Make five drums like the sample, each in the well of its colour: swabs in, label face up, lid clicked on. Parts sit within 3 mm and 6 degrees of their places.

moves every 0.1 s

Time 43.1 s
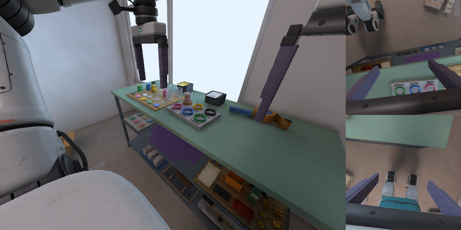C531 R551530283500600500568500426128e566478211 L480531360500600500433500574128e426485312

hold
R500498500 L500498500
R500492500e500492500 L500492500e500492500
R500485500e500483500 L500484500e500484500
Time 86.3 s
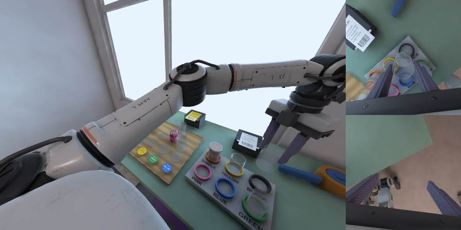C531 R614561199500600499530499405128e595526134 L584579315500600500525500403054e509521321

L511500487
L503500496
hold
L500499501
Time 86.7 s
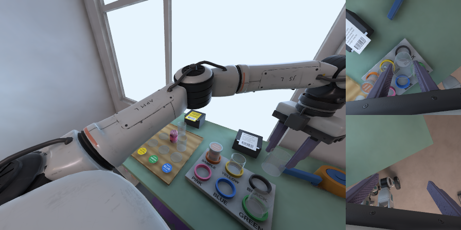C531 R614561199500600499530499405128e596526134 L586579313500600500525500403054e511522318

hold
L500501500
L500509500
L501519501
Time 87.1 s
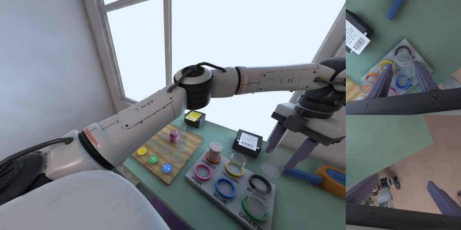C531 R614561199500600500530499405128e596526134 L586582313500600500525500403054e511522318

L501529502
L501535501
L500532500
L500526500
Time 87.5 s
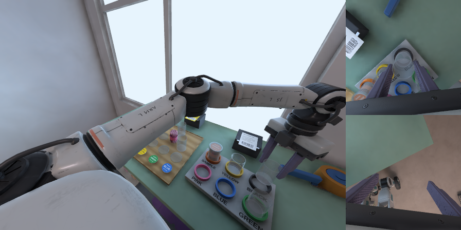C531 R614561199500600500530499405128e596526134 L586596314500600500525500403054e511529320

L500522500
L500519500
L500516500
L500513500500500500509
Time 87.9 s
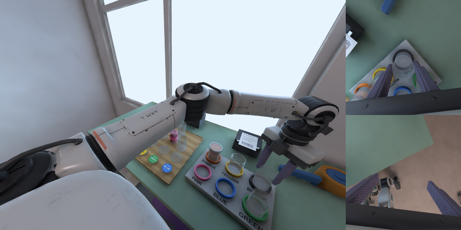C531 R614561199500600500530499405128e596526134 L586603313500600500525500403054e512533321

L501509501
L501504501
hold
hold
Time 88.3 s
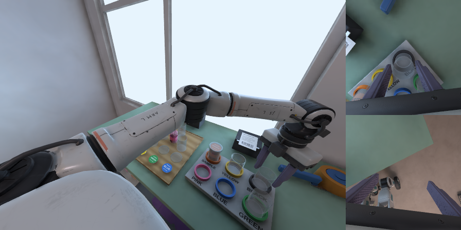C531 R614561199500600500530499405128e596526134 L586605314500600500525500403063e512534321

hold
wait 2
L499486500500500500506
L497474503
L485475516
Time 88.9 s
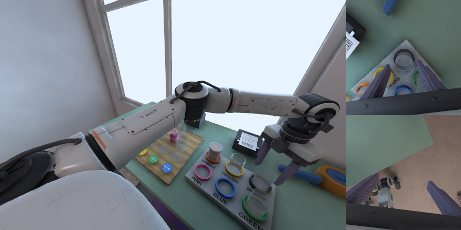C531 R614561199500600499530499405128e596526134 L586600314500600500525500403069e511531321

L472484530
L466492539
L465497540
L465499540
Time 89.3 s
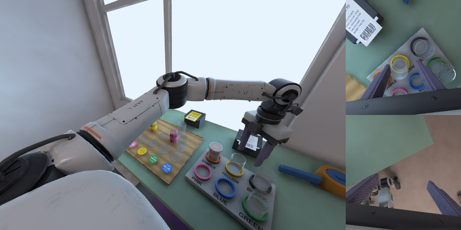C531 R614561199500600500530500405128e596526134 L573595329501600500525500403069e497529333

L464500540
L464500540
L465500540
L465500539e469498511
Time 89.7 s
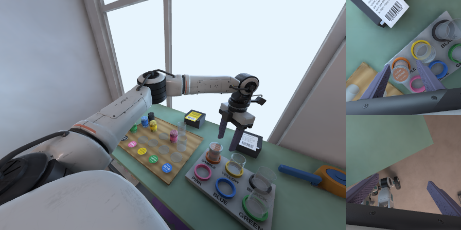C531 R614561199500600500530500405128e596526134 L557595347501600500525500403069e482530341

L464500539
L464500540
L465501540
L465501540
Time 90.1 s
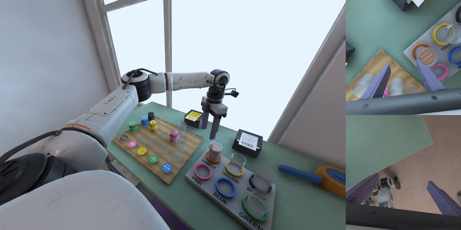C531 R614561199500600500530500405128e596526134 L542595365501600500525500403069e469530344

L465500540
L464500540
L464500539
L465501539
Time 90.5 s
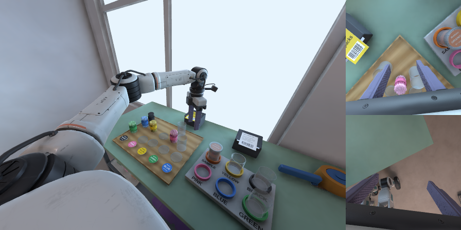C531 R614561199500600500530500405128e596526134 L526595382500600500525499403069e460531346

L467503538
L474507531
L482509521
L491507510
